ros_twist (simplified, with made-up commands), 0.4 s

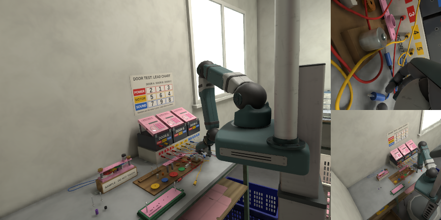R 384 -273 7, -5 -48 -88, 99 -11 1, 12, tips 17 28 106, 17 66 108, 6 43 74. Camera -76 733 527, 58 -79 -18, -81 -57 -10

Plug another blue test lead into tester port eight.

twist: {linear: {x: 0.001, y: -0.002, z: -0.020}, angular: {x: 0.00, y: 0.00, z: 0.00}}
gripper: {position: 0.012}
thumb: {thumb_x: 0.000, thumb_y: 0.000, thumb_z: 0.000}
index: {index_x: 0.000, index_y: 0.000, index_z: 0.000}
middle: {middle_x: 0.000, middle_y: 0.000, middle_z: 0.000}
